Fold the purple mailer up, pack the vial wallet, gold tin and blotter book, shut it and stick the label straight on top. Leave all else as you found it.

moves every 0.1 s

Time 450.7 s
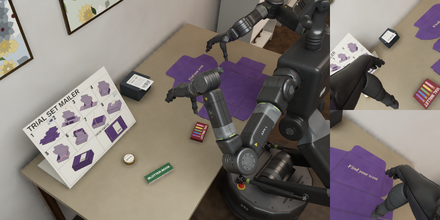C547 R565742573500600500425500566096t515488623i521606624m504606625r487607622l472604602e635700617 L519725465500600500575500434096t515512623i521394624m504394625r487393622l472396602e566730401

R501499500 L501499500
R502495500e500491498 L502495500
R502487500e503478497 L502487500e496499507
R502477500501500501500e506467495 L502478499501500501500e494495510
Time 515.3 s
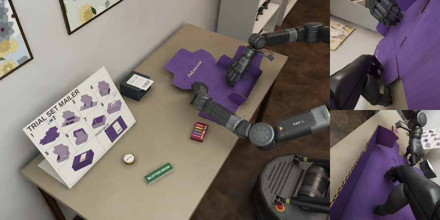C547 R592770554487599508437498423081t514498624i521594625m504593625r488595622l472596607e686720591 L537772527465580548458532415029t515483607i516423607m506456575r490460566l479461560e593732430

L503497502503501499500t502500500
L503493500506502498500
L502488498509503496500
L503484499511503494500
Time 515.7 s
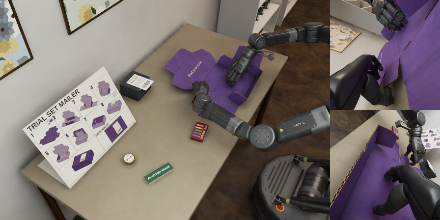C547 R592770554487599508437498423081t514498624i521594625m504593625r488595622l472596607e686720591 L538768527470576557456542420029t517483607i516423607m506456575r490460566l479461560e594733429

L505480502511502491500
L508478506508501489500e499499499
L510479514503497489500e496494499
L511482520497493489500
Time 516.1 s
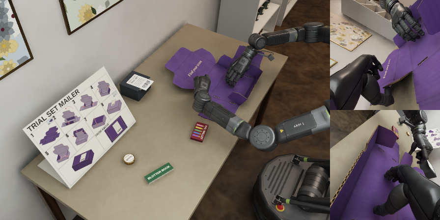C547 R592770554487599508437498423081t514497624i521594625m504593625r488595622l472596607e686721591 L542760532480575563466555424029t517483607i516423607m506456575r490460566l479461560e594733429

L512484523494492488500
L512488523493491489500
L513492525494491491500
L513496526495492494500t499500500
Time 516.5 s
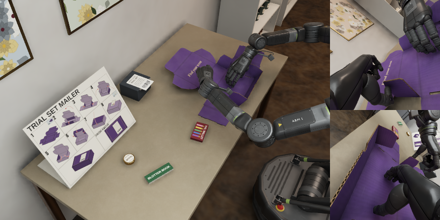C547 R592770554487599508437498423081t514497624i521594625m504593625r488595622l472596607e686720591 L547756541485583554484551416029t517483607i516423607m506456575r490460566l479461560e591728431

L512502525497492497500
L510506525498492498500
L509510522500493499500e499497512
L506512519501495500500
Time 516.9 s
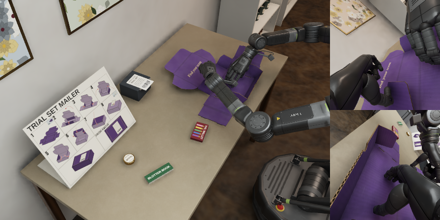C547 R592770554487599508437498423081t514498624i521594625m504593625r488595622l472596607e686720591 L551759551481585550495550414029t515483607i516423607m506456575r490460566l479461560e590726436

L504514514
L503512510500499500500t501500500
L501509506
L500505503
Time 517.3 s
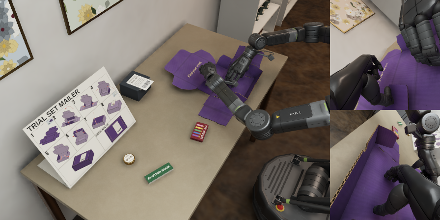C547 R592770554487599508437498423081t514498624i521594625m504593625r488595622l472596607e686720591 L552764555481584550496550414029t516483607i516423607m506456575r490460566l479461560e591728441

L499493495
L497481486500501500500
L494479479499504501500
L492484476498506501500
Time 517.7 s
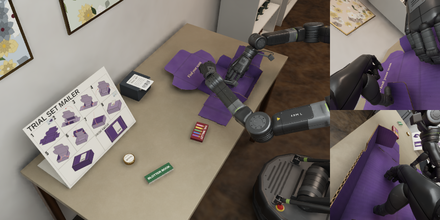C547 R592770554487599509437498423081t514498624i521594625m504593625r488595622l472596607e686720591 L550757548482585550492549413029t516483607i516423607m506456575r490460566l479461560e590725436

L490491476498507500500
L489496477499508501500
L490499479500510503500
L492498481500510505500
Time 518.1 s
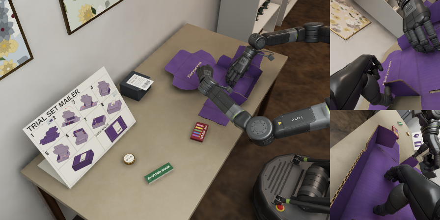C547 R592770554487599508437498423081t514498624i521594625m504593625r488595622l472596607e686720591 L546755538485585551479548415029t516483607i516423607m506456575r490460566l479461560e589726431

L496498489500507504500
hold
hold
L500500501
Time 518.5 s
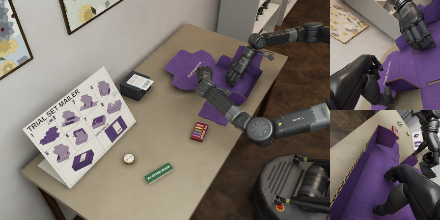C547 R592770554487599508437498423081t514498624i521594625m504593625r488595622l472596607e686720591 L545755536485584552475547416029t516483607i516423607m506456575r490460566l479461560e590726430

hold
R502506502 L501498493499501499500
R502497502 L503494479496503499500e496491481
R496487504 L505491466494505499500e495487471
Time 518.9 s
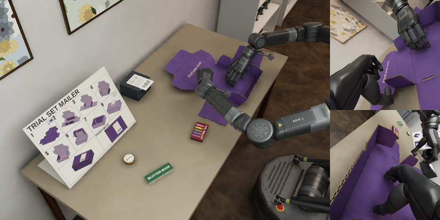C547 R592770555488599508437499422079t515500624i521594625m504593625r488595622l472596607e686720591 L546754530487586549473544415029t516483607i516423607m506456575r490460566l479461560e589724427

R485478508 L508490458493506499500e498487467
R473479513t500499500m500501500 L511494454493506498500e501489468
R464488519t500499500 L511501454492506497500
R459497521 L511509457491505495500
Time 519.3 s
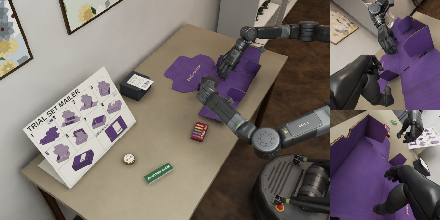C547 R579763561487599507437497422080t515499624i521594625m504594625r488595622l472596607e677716587 L551753511494592540467536413029t516483607i516423607m506456575r490460566l479461560e589719412

R461503520 L510514462491504495500
R468507517 L510517464492503494500
R481515510 L511519464492503494500
R493521504 L512519466492503494500
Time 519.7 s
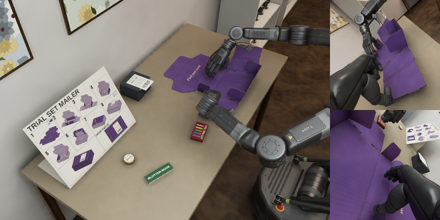C547 R567769567487599507437497422080t515499624i521594625m504594625r488595622l472596607e662713574 L555761494504596529465528410029t516483607i516423607m506456575r490460566l479461560e592718403

R499519502 L510516471493502495500
R501512501 L507512479494501496500
R503511502 L504507490
Rt500503501
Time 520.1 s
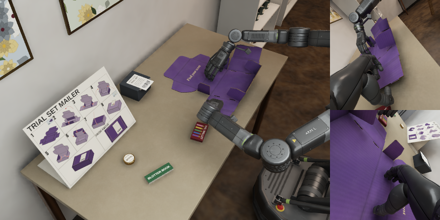C547 R566770566487599508437498422082t515497624i521594625m504594625r488595622l472596607e660714571 L558766486509597522465524409029t516483607i516423607m506456575r490460566l479461560e594718399

hold
Rt500504501
hold
Rt500505501
hold
L501499502
Rt500506501
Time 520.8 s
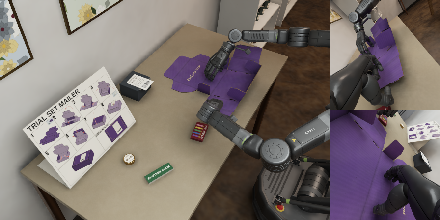C547 R566770566487599508437498422082t515498624i521594625m504594625r488595622l472596607e660714571 L558766487509597522465524409029t516483607i516423607m506456575r490460566l479461560e593718399

hold
hold
Rt500506501i499500500 L510514496
L519526493501501500500e508505486
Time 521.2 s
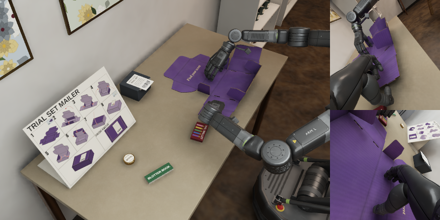C547 R566770566487599509437499422082t515498624i521595625m504594625r488595622l472596607e660714571 L561770486509597522465524409029t516483607i516423607m506456575r490460566l479461560e594719398

Rt500507501i499499500 L518519500503501499500
L512504512506500498500
Ri500499500 L510496517508500497500
L507490516510500496500
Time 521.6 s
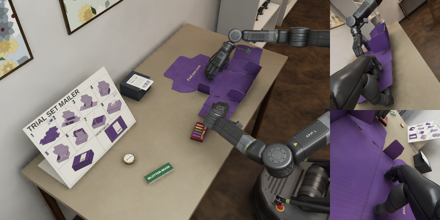C547 R566770566487599509437499422081t515498624i521595625m504594625r488595622l472596607e660714571 L567772490512594532465534412029t516483607i516423607m506456575r490460566l479461560e596722396

Rt501508500 L501481512510500496500
L496473509510500496500
Ri500498500 L495466510509500496500
L497462514507500497500t499499500
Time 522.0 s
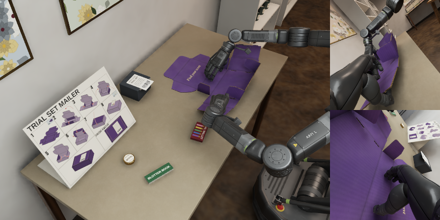C547 R566770567487599509437499422081t515498624i521596625m504594625r488595622l472596607e660714571 L566759495517588545468548418029t517484607i516423607m506456575r490460566l479461560e596723397

Rt500508501i500497501 L499459520506500498500e492491508
L502459526505500498500
L507462532504500498500
Rt500509502i500497501 L511467536504500498500
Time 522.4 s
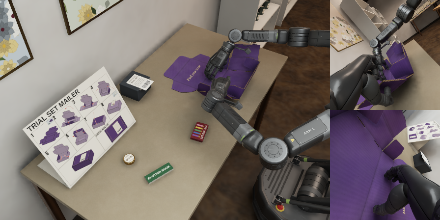C547 R566770567487599509437498422081t515498624i521595625m504594625r488595622l472596607e660714571 L567742506520584551469555422029t516483607i516423607m506456575r490460566l479461560e593720402

L513474537503500498500
Ri500496500 L514481536502500499500
L513488531t500500499e494498518
L510493522e496497512
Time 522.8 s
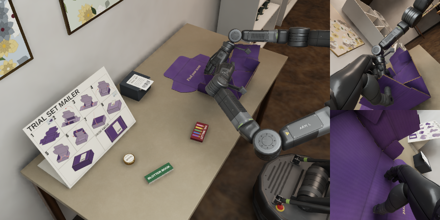C547 R566770566487599509437499423081t515498625i521594625m504594625r488595622l472596607e660714571 L572735520521582553470557423029t516483607i516423607m506456575r490460566l479461560e590720411

L500500500e500498498
Rt500510501 L489505478499500500500m501501499
L483512465497500501500
L483517462496500502500
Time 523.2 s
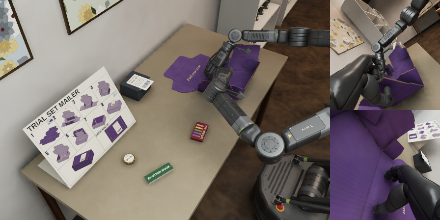C547 R566770566487599509437499423080t515499625i521594625m504594625r488595622l472596607e660714571 L568738510520584551469554422028t516483606i516423607m507456574r490460566l479461560e591719407

Rt500510500 L484520463495500502500
R503509502 L484518466494500502500
R502502502 L484508471493500503500
R504492501 L483494478492500504500t500501500e497484493
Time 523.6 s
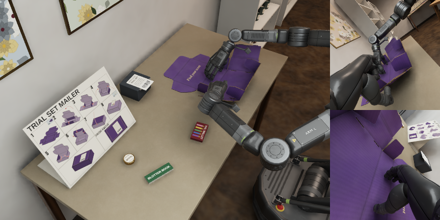C547 R566770567488599509437499423075t515504624i521593625m504594625r488595622l472596607e660714571 L561744496516589543467546417028t516483606i516423607m507457574r490460566l479461560e593718400

R512482495i501498501e518499523 L478480496491501511500e489479508
R524477489t500497500i500502500 L475473514490502518500e483478525
R537484483t500493500 L480477534490504521500e482481539
R544494479t500492500 L486487546490504522500
